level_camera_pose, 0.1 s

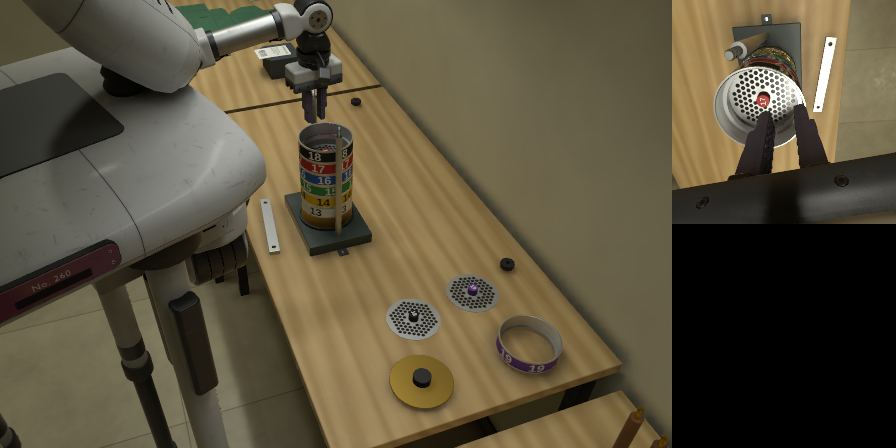R -45 696 1187, 0 100 0, -87 0 -49, 20. Base. Camera 1034, 0 65 76, 100 0 0
R489674547500600500413500451020 B500500500

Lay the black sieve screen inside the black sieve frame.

R499669539500600500422500437036
